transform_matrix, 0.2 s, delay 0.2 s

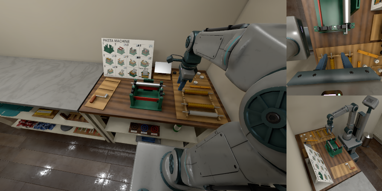R 417 15 177, 5 1 -100, 100 1 5, 44. Base. Camera 0 161 537, 65 9 -75, 14 -99 0
matrix: -0.011 0.999 0.052 0.417 1.000 0.010 0.008 0.015 0.008 0.052 -0.999 0.177; gripper: 0.044
base: 0.000 0.000 0.000

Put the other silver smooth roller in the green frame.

matrix: -0.012 1.000 0.022 0.384 1.000 0.013 -0.002 -0.069 -0.002 0.022 -1.000 0.133
